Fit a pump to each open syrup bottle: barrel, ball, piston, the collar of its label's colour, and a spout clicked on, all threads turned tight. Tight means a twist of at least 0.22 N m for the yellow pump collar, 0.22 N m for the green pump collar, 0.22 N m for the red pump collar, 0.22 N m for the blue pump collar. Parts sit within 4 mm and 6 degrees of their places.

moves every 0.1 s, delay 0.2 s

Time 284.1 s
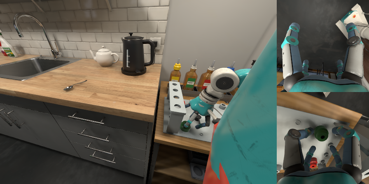C533 R559591328478597506431481569061t500463623i538500623m500537623r463500623e627517285 L369534244500600500568500574126t500573623i573500623m500427623r427500623e383482173 E453533

R501504501i499500500m500499500r501500500
R501511502501500500500t500505500i492500499m500493499r507500499
R499516502t500501500i498500500m500499500r501500500
R498517501t500508498i488500497m500488497r512500497
R498515502t500499501i502500501m500502501r498500501
R498511501t500498501i503500501m500503501r497500501
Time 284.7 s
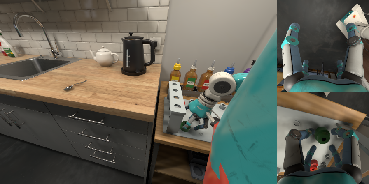C533 R559596329478597506431480569055t500465623i534500623m500534622r466500623e626519285 L369534244500600500568500574126t500573623i573500623m500427623r427500623e383482173 E453533

R499505500t500496501i506500501
hold
hold
Rt500505500i495500500m500495500r505500500
Ri495500500
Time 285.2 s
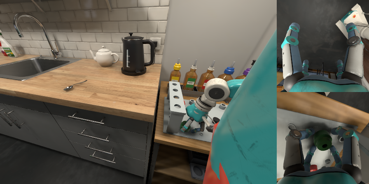C533 R558601329478597506431480569057t500465623i535500623m500536623r464500623e623522285 L369534244500600500568500574126t500573623i573500623m500427623r427500623e383482173 E453533

Rm500495500r505500500
Rt500505500i495500500m500495500r505500500
Rt500505500i495500500m500495500r505500500
Rt500505500i495500500m500495500r505500500
Rt500501500i495500500m500499500r505500500
Rt500501499i498500499m500497499r502500499
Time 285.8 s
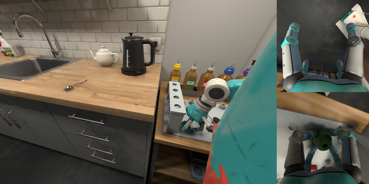C533 R559601329478597506431480569044t500472623i529500623m500529623r471500623e624522285 L369534244500600500568500574126t500573623i573500623m500427623r427500623e383482173 E453533

Rt500510497i487500495m500485495r514500495
Rt500519492i475500488m500474488r525500488
Rt500523489i469500483m500468482r532500482
hold
R503495499m500470484r530500483
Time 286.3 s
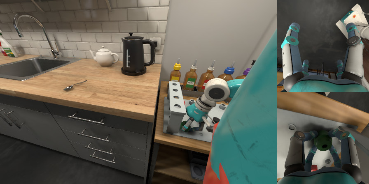C533 R559601329478597506431480569038t500474623i526500622m500526623r475500623e623522285 L369534244500600500568500574126t500573623i573500623m500427623r427500623e383482173 E453533

R509488497
R516478500
R521468507
R520463518
R516464529
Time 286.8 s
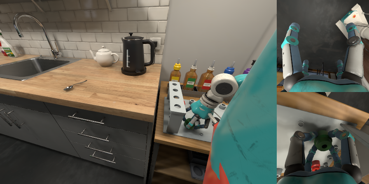C533 R563594329478597506431480569038t500475623i526500622m500526622r475500622e627517285 L369534244500600500568500574126t500573623i573500623m500427623r427500623e383482174 E453533

R512465536
R511465538
R512464538e500483519
R512465538
R511465538
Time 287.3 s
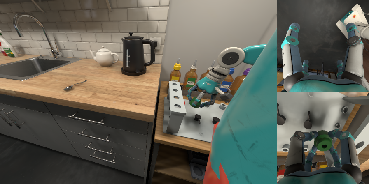C533 R571575346478597506431480569038t500475623i526500622m500526622r475500622e632503293 L369534244500600500568500574126t500573623i573500623m500427623r427500623e383482173 E453533

R511465538
R511464538
R511464538
R512464538
R512465538
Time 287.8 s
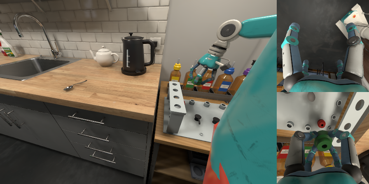C533 R577557367478597506431480569038t500475623i526500622m500526622r475500622e630494304 L369534244500600500568500574126t500573623i573500623m500427623r427500623e383482173 E453533

R512466539
R512468540
R513473542
R514479545501500499500
R514485545
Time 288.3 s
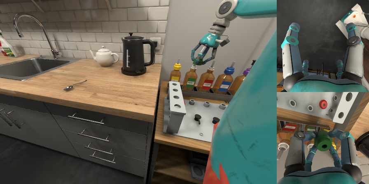C533 R583539388478597506431480569038t500475623i526500622m500526622r475500622e623487317 L369534244500600500568500574126t500573623i573500623m500427623r427500623e383482173 E453533

R514492541501501500500
R512498535e471497525
R510501527e473500522
R507501517
R502502507
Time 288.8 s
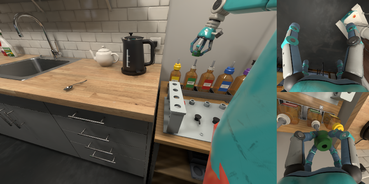C533 R590535409478597506431480569038t500475623i526500622m500526622r475500622e609482333 L369534244500600500568500574126t500573623i573500623m500427623r427500623e383482173 E453533

hold
hold
R501503491500500498500
R501509483500500496500t500520490i473499486m500473486r528499485
R501518483t500519491i474499488m500474488r526499487
